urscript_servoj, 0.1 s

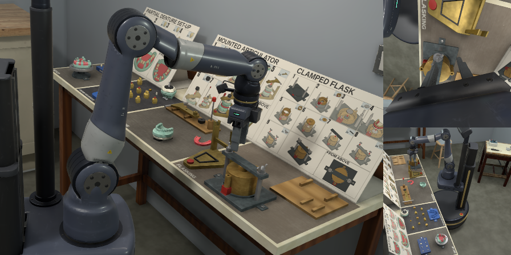R joints -8 18 82 0 80 -131, 465 62 121, 0 0 -100, 65 76 0, 48. Torso joints 361. Base. Camera -8 -1063 690, 26 88 -41, 97 -24 10
servoj([-0.1474, 0.3114, 1.4324, 0.0041, 1.3999, -2.2924])
rq_move(143)
set_torso([0.361])
set_base([0.000, 0.000, 0.0000])

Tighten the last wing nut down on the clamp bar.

servoj([-0.1830, 0.2510, 1.5048, 0.0031, 1.3890, -2.4050])
set_base([0.000, 0.000, -0.0002])
